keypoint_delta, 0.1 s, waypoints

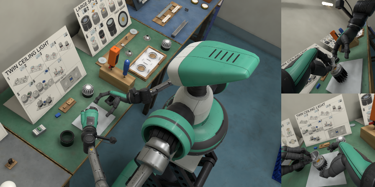R 50 1302 950, -64 57 -52, -63 1 78, 80, tips 15 -1 124, 23 94 125, 7 94 125, -10 40 66, -21 39 60. L 7 1286 886, -6 78 63, 4 63 -77, 0, tips 16 -40 124, 24 -53 125, 6 -54 125, -10 -43 56, -22 -42 51. Base. Camera 1384, 14 77 63, 98 -18 0

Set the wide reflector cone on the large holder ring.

R501500500495499504502499498t500500500i500500500m500500500r500500500l500500500 L502504508491509486492505494t500493497i499503499m500503499r500501501l501500501
